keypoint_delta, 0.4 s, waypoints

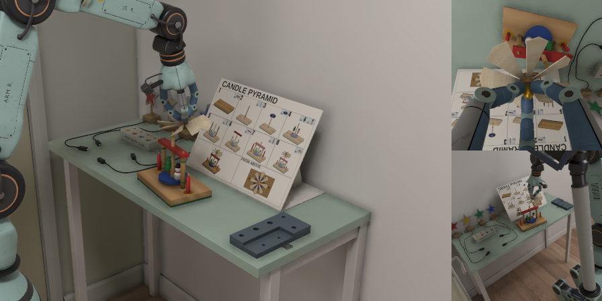R -96 507 1478, 14 97 20, -24 -17 96, 10, tips 0 -11 146, 12 8 147, -12 8 146. Base. Camera 724, 1 38 93, 100 -2 0

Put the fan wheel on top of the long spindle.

R474510525492498509497502490t500507496i488493494m509494495
